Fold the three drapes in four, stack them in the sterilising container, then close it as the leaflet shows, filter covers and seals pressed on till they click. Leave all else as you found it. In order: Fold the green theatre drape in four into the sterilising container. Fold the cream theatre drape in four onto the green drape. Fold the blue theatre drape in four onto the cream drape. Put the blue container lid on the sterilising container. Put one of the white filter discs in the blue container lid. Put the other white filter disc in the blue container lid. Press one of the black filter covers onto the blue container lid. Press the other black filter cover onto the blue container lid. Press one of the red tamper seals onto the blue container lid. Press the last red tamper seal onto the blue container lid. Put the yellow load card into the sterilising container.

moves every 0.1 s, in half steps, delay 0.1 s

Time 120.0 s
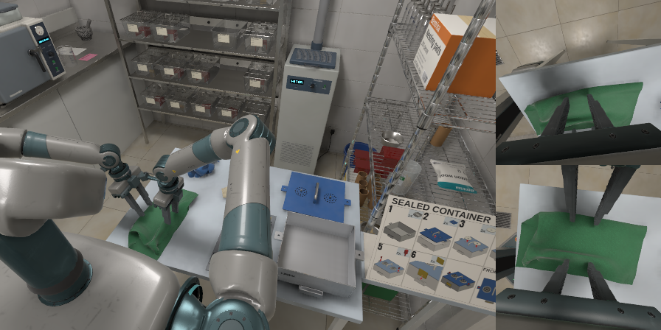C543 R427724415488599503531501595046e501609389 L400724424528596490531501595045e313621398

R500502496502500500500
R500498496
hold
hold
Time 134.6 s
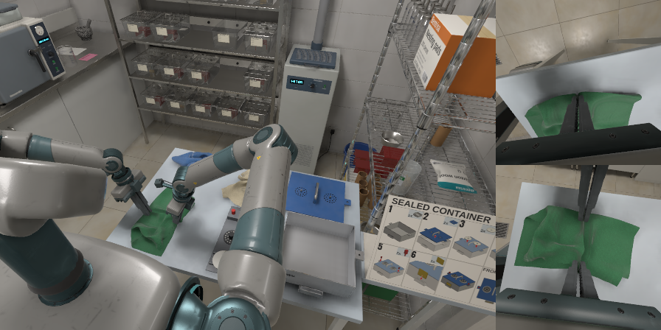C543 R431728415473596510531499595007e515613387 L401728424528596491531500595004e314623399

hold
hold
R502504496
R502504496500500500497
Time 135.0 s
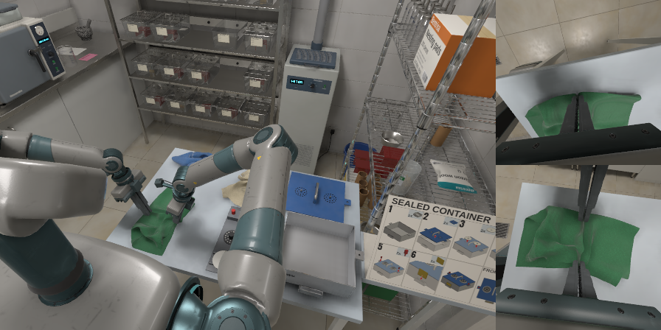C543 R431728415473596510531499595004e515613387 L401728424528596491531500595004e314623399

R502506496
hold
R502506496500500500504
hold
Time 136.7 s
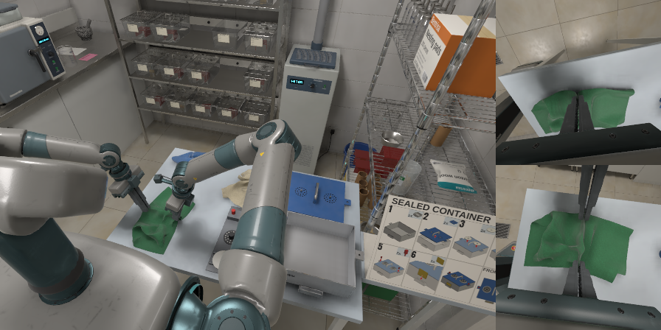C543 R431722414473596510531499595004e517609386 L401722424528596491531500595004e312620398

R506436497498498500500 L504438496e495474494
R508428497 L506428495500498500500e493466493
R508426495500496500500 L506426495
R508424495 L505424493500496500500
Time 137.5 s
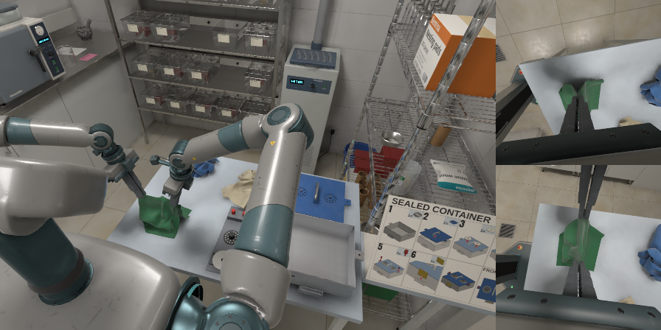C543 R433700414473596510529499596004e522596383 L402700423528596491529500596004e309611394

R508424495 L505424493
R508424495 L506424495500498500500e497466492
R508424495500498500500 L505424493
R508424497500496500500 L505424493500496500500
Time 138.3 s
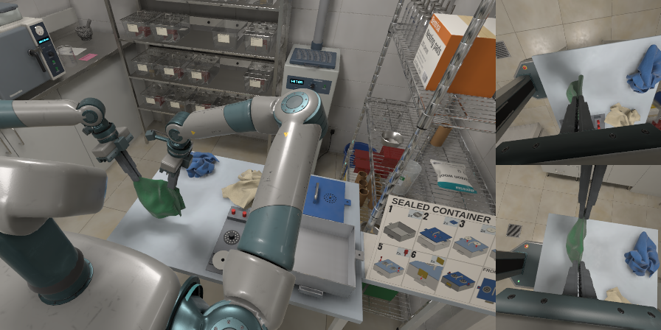C543 R435676414472596508526500596004e527584377 L403676422529595492526500596004e307602391

R508428497500496500500e508468483 L506426495498498500500e508468497
R506446495e505478487 L505446493498498500500
L504468496
hold
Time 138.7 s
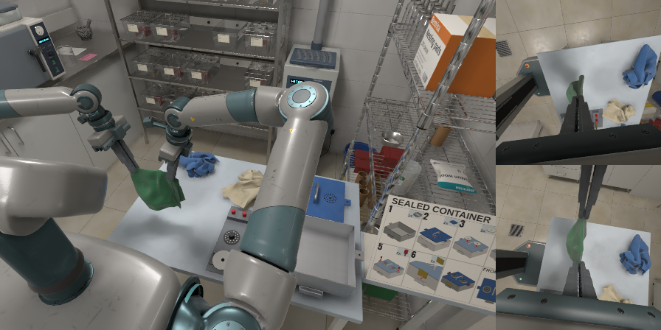C543 R436666414472596508525499597004e529578374 L404666422529596492526500597004e308597390

hold
hold
hold
hold
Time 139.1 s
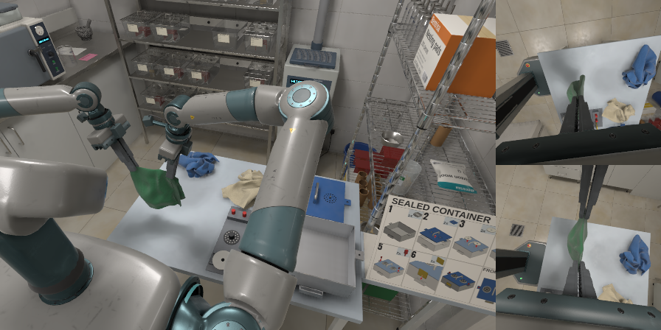C543 R436665414472596507525500597004e529578374 L404665422528596492525501597004e308596390

hold
R502498496 L502498496
hold
L504498496
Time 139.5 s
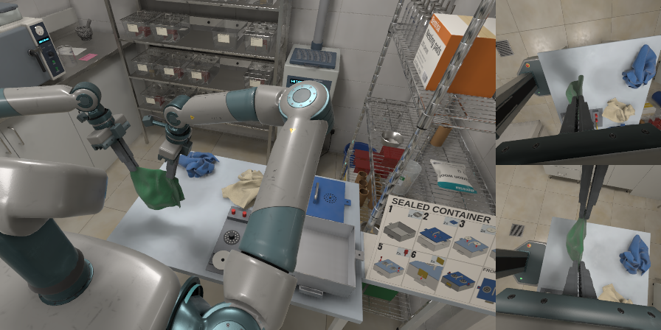C543 R436665414472596508525500597004e529578374 L404665421528596492525501597004e308596390

hold
hold
hold
hold
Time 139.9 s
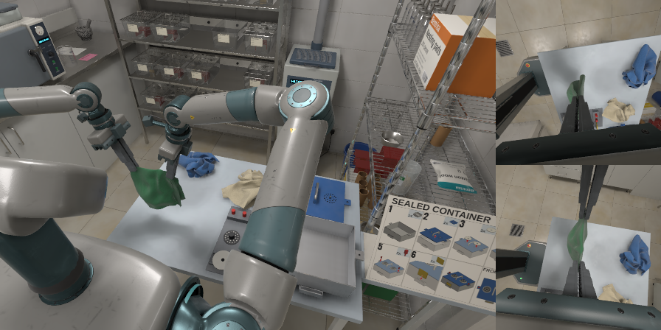C543 R436665414472596508525500597004e529578374 L404665421528596492525501597004e308596390

hold
hold
hold
hold
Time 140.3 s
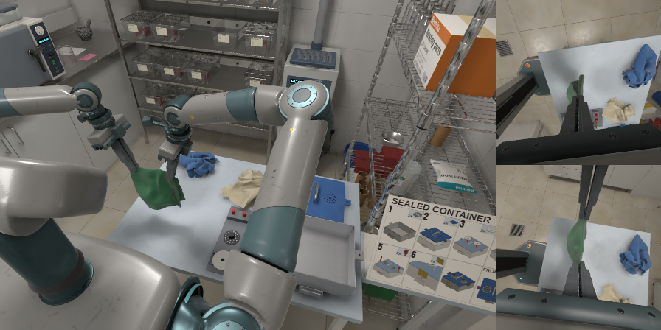C543 R436665414472596508525500597004e529578374 L404665421528596492525501597004e308596390

hold
hold
hold
hold
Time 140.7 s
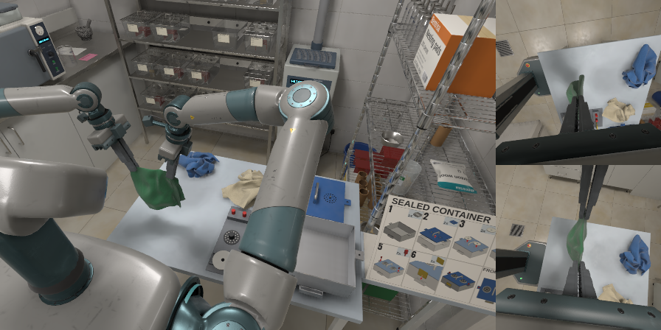C543 R436665414472596508525500597004e529578374 L404665421528596492525501597004e308596390

hold
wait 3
R533496485 L531496485
R564496472 L562496474
R591494463 L591494463e560472542
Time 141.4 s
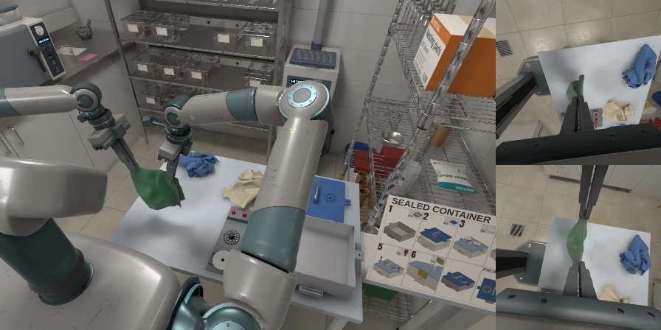C543 R436665414472596507525500597004e530578373 L405665421529596492525501597004e309596391

R602494458 L602494458e575468547
R604494458 L604492458e577468545
R600496458500500500500 L600494458e581470544
R598496458 L598494458e584472542
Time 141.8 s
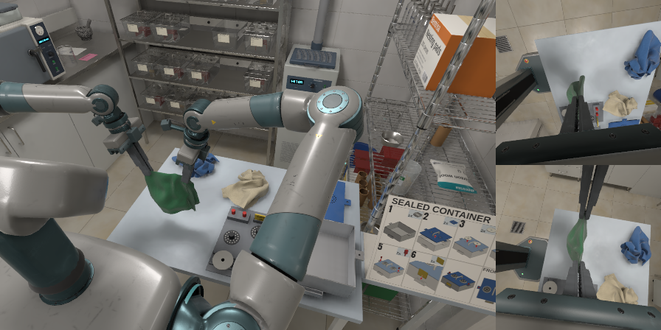C543 R451664408472596508525499597004e544577366 L420664416528596492525501597004e319591398

R598494458 L598494458e588472542
R600494456 L600494458e594474539
R602494458 L602494458e600474537
R602494458 L602494456e600476533
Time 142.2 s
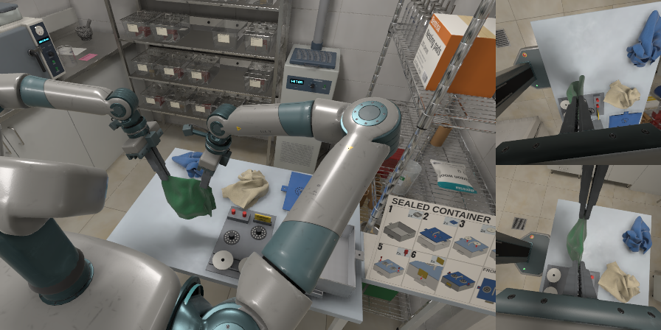C543 R467664402472596508525499597004e558578356 L435664410528596492525501597004e333586404

R602494458 L600494458e601476528
R600494458 L600494458
R598494458 L598494458
R598496458e566522419 L598494458
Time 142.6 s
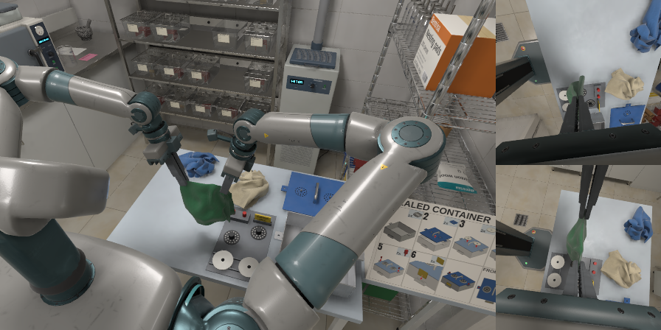C543 R483663396472596508525499597004e572580344 L451663403528596492525501597004e349582409

R598496458e564522415 L598494458
R598494458 L600494458
R598494458 L598494458e609484503
R598494458 L598496458e608486499
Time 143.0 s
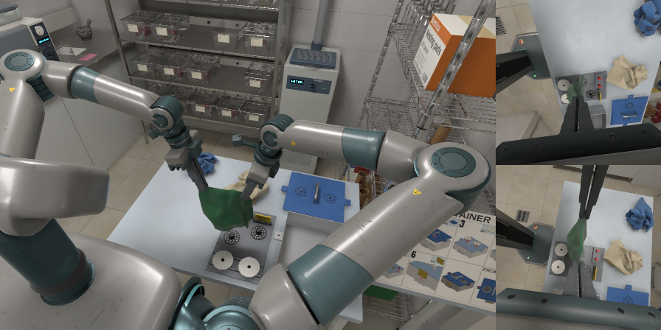C543 R497663390472596508525499597004e583584330 L465662398528596492525501597004e366579411

R596496458 L596496458
R587498461 L589498461
R579500464 L579500464
R569502467e526526437 L569502467
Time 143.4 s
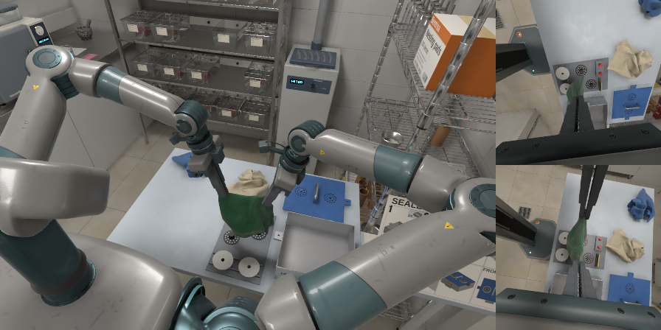C543 R515662383471595508525499597004e591590315 L483662391528596492525501597004e383576411

R565504470 L565504470
R565504468 L565504470e575500487
R567504467 L567504467
R567504467 L567504467
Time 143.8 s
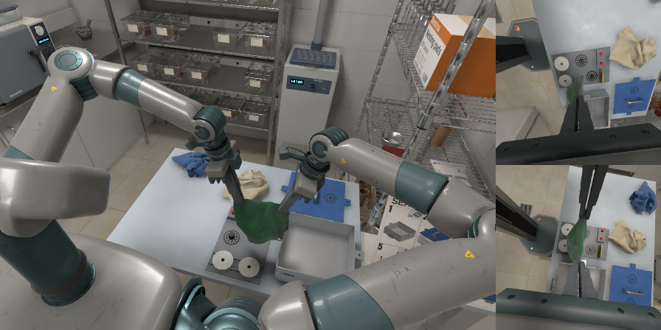C543 R526663379472596508525499597004e596595304 L495663386528596492525501597004e396576410

R567504467 L567504467
R565504470 L565504468
R565504470 L565504470
R565504470e509526445 L565504468e572506479
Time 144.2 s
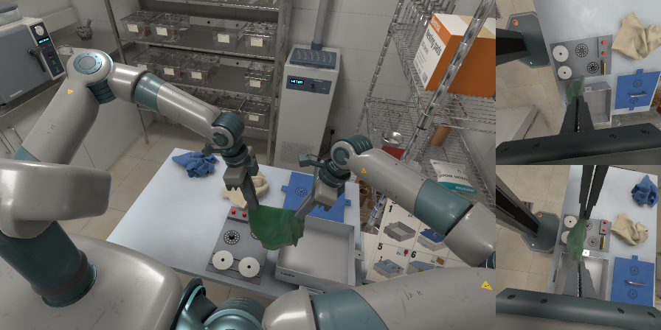C543 R538664374472596508525499597004e599600294 L506664381528596492525501597004e407577407

R567504467 L567504467
R567504467 L567504467
R567506465 L567504467
R565506468 L565504468
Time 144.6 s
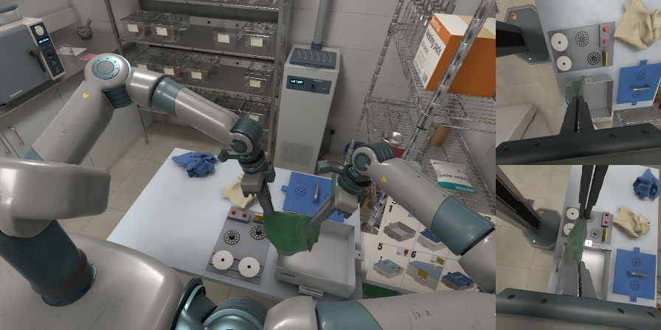C543 R549665369472596508525499597004e600605285 L517665376528596492525501597004e419578403

R565504470 L565504470
R565504470 L565504470502500498500e569514467
R565504468 L565504470
R567504467 L565504468
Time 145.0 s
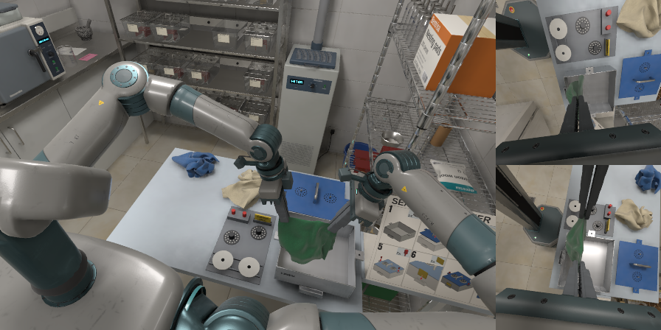C543 R560666364472596508525499597004e601610277 L528666372528596492525501597004e429580399

R563504468 L563504470
R546502477 L546502477
hold
hold
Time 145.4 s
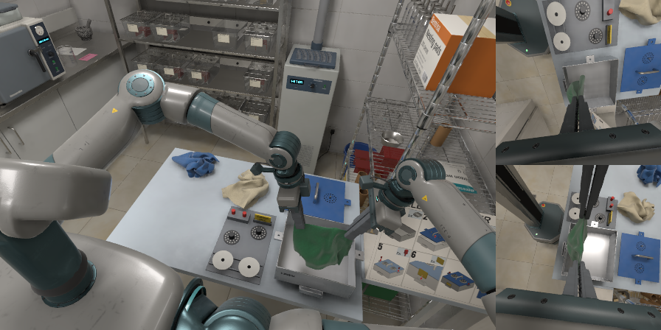C543 R569667360472595508525499597004e601614271 L537667368528596492525500597004e439583394

hold
hold
hold
L498498496
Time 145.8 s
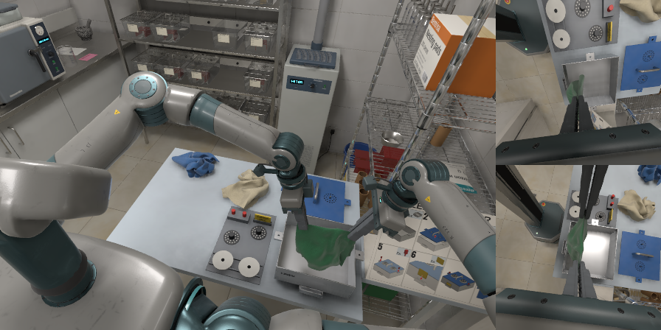C543 R571667359472596508525499597004e601615270 L539667367529595493525500597004e440583393

R496498498 L496498498
R494496501 L494498499
hold
hold
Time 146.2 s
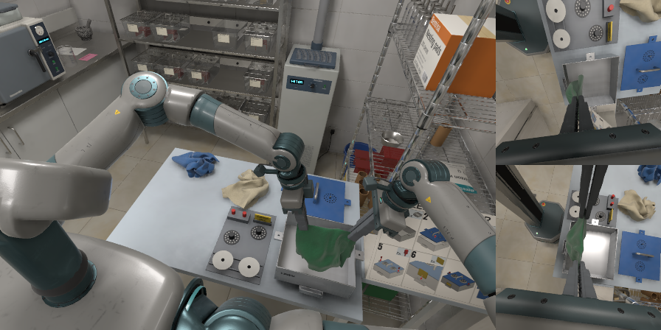C543 R571667359472596508525499597004e601615270 L540667367529596493525500597004e440583394

hold
hold
hold
hold
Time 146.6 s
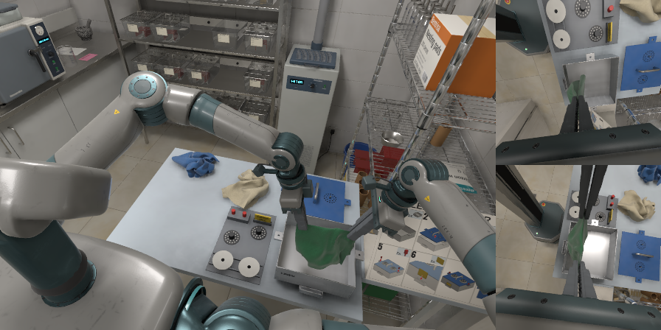C543 R571667359472596508525499597004e601614271 L539667367529596493525500597004e439583394

R496498498
hold
hold
hold
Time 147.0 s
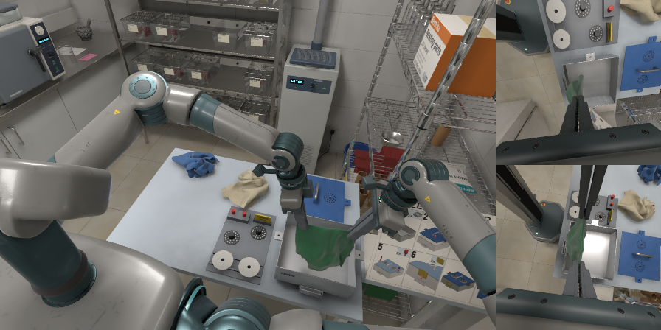C543 R571667359472596508525499597004e601614271 L539667367529596493525500597004e439583394

hold
R496510496497500494500 L496512498
R494524497497500488500 L496524498
R494534497494500482500 L496536498e512518499
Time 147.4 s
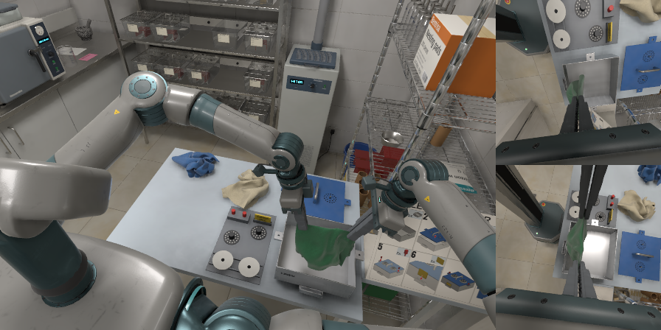C543 R571667359472596508525499597004e601614271 L539667367529596493525500597004e439583394

R494538497494500480500 L496538500
R494538497494500478500 L494540501
R494538497494500480500e500486524 L496540498500498500500
R494538497497500486500 L496540498
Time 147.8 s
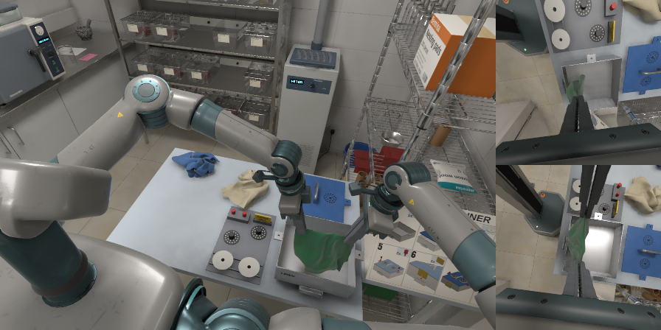C543 R570673359480598505525500597004e601614273 L539672367529596492525500597004e440586394

R496540498 L496540498
R498542498 L496540498
R498542498 L496542498
R498540498 L498542498
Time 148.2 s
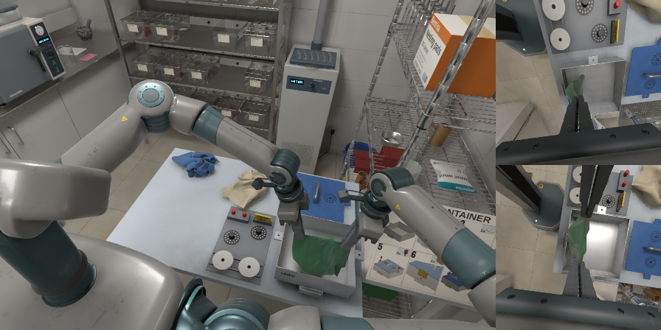C543 R570680359488599503525500597004e601613275 L539680367528596493524500597004e442589395

R498540498 L498542500
R498536504 L498536504e514524499
R501532512 L499530512
R502526518 L502526518
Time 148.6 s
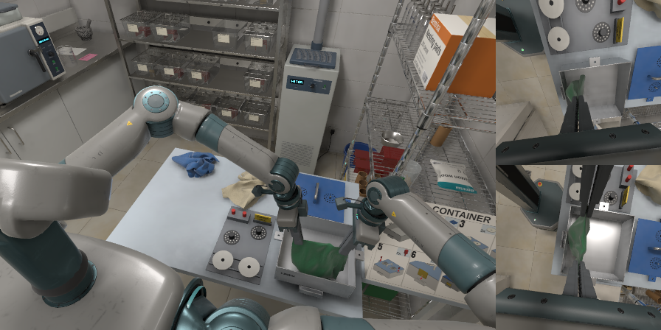C543 R570687359488599503525500597004e601615275 L539687367528596493524500597004e443593395

R504524522 L504524522
R504522522 L504524524
R504522524 L502524522
R504524524 L502526524
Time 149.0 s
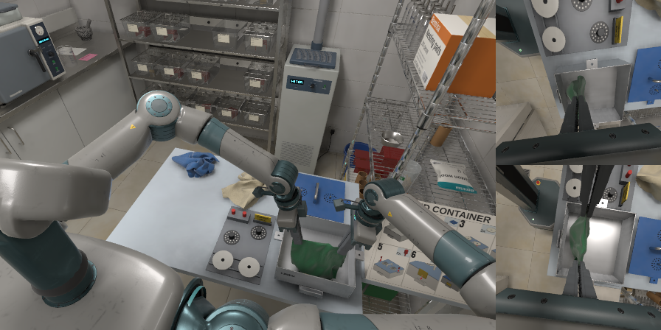C543 R571691362488599503525500597004e601614279 L540691371528596493525500597004e443596396

R505526526 L505526526
R505528528 L505528528
R505530528 L505530528
R505528530 L505530528
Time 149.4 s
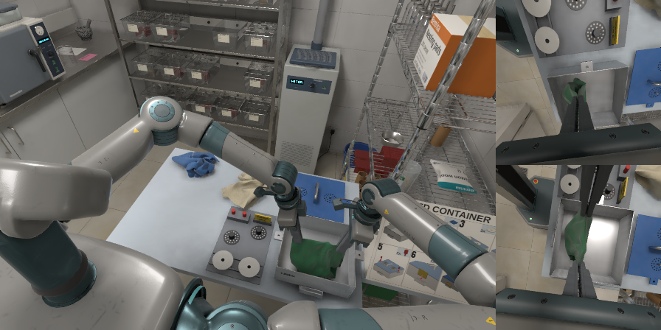C543 R572695366488599503525500597004e601614284 L541695374528596493525500597004e443601397

R505528528 L505528528
R505528530 L505528528
R505528528 L505528530e510532499
R505530530 L505530530
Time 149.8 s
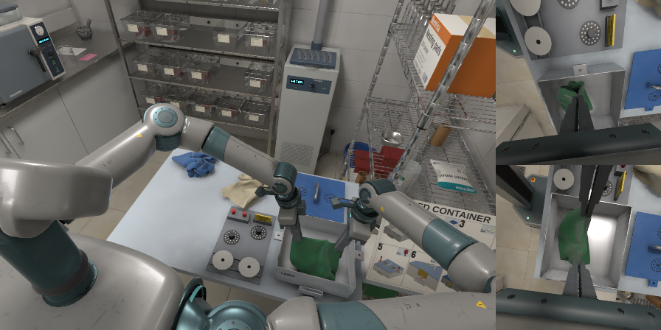C543 R573700371488599503525500597004e601613289 L542700379528596492525500597004e444606398

R505528530 L507528529
R505530528 L505528528
R505528528 L505530530
R505528528 L505530530
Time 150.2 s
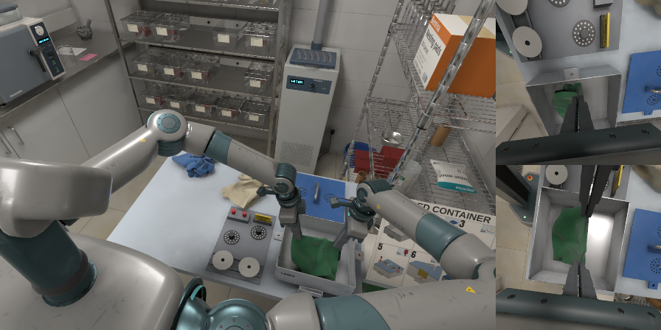C543 R574706376488599503525500597004e601614295 L543706384528596492525500597004e445611398

R507528529 L505530530
R507530529 L505530530502500500500
R507530529 L505530530
R505530530 L505530530
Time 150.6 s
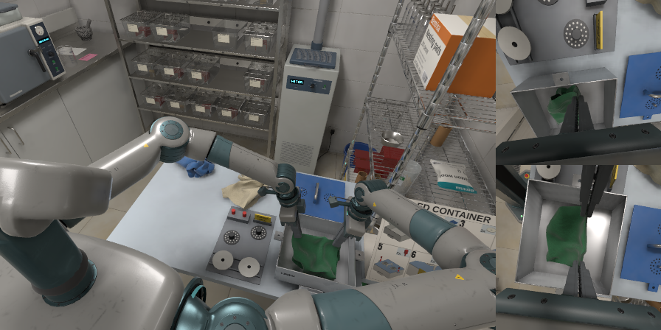C543 R576711381488599503525500597004e600615300 L545711389528596493525500597004e445617398

R505530530 L505530530
R505530532 L505530530
R507530529 L507530529
R507530529 L507530529e517542486
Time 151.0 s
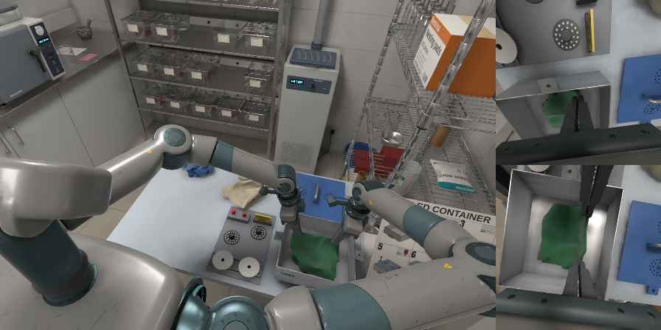C543 R577716386488599503525500597004e599616306 L546716394528596493525500597004e446623398

R505530530 L507530529e519542484
R505530530502500498500 L505530528e519542484
R505528530 L505528528e518538482
L502522520
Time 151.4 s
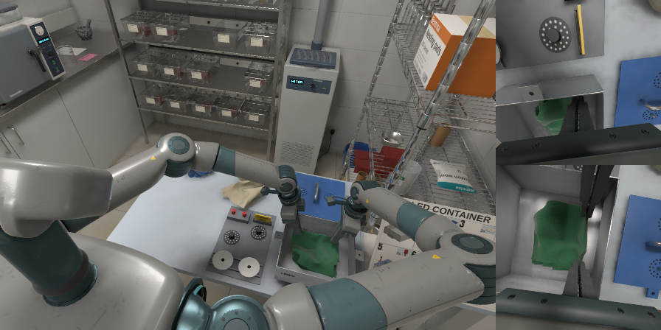C543 R578722391488599503525500597004e597618312 L547721399528596493525500597004e448628396

R501510510
hold
hold
hold
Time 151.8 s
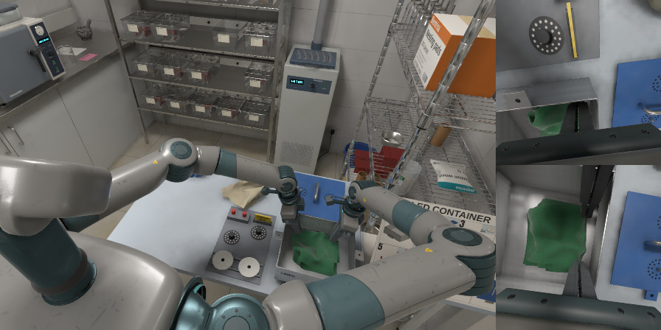C543 R579724394488599503525500597004e597619315 L548724402528596493525500597004e449631395

R500500500500500500514 L498498498500500500514
R500498498 L496496498
R500496498498500500500 L496492496
R500492498
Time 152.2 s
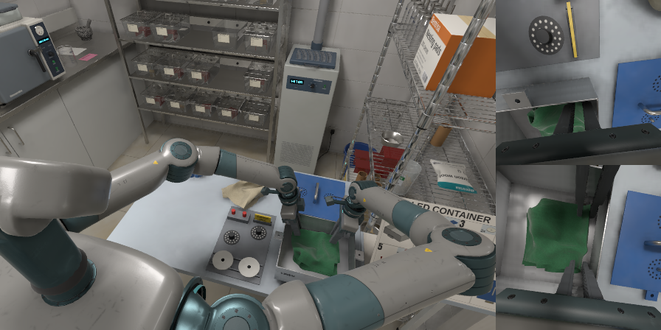C543 R579724394488599503525500597018e596619316 L548725402528596493525500597018e449631395

R498492498 L496492496500502500500
hold
hold
hold
